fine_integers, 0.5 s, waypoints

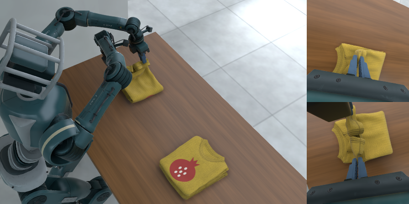R 462 119 899, 27 -15 -95, -4 -99 14, 4. L 597 113 899, 17 -17 -97, -4 -98 17, 7. Base. Camera -117 -928 2132, 38 50 -78, 82 -57 4
46246,11856,89859,29671,-311,4086,442,59679,11255,89933,29563,-341,2606,728,0,0,0

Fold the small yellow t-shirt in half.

46496,13627,85459,28957,-169,3634,669,60043,13191,85533,28447,-146,2196,695,1,-20,-1
